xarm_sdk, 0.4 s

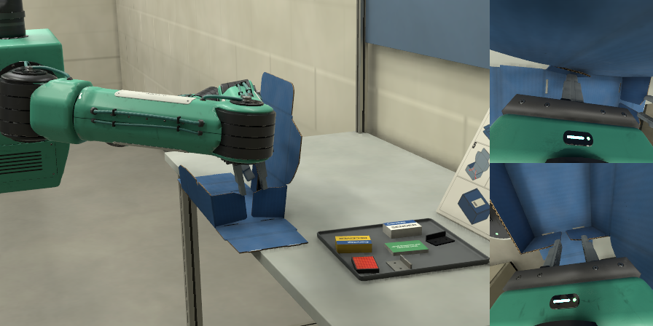R 541 -95 87, 15 2 -99, 99 3 15, 40. L 596 104 52, 40 -30 -87, -7 -95 30, 0. Base. Camera 34 -1687 602, 28 92 -27, 95 -30 -3
right.set_servo_cartesian([541.4, -94.9, 86.8, 171.6, -0.7, 91.6])
right.set_gripper_position(311)
left.set_servo_cartesian([596.1, 103.8, 51.9, 161.1, -23.4, 3.6])
left.set_gripper_position(0)
base.move(0.0, 0.0, 0.0)

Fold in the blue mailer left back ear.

right.set_servo_cartesian([541.5, -95.6, 80.1, 172.2, -0.5, 91.5])
right.set_gripper_position(320)
left.set_servo_cartesian([583.6, 115.9, 53.2, 161.2, -21.8, 3.6])
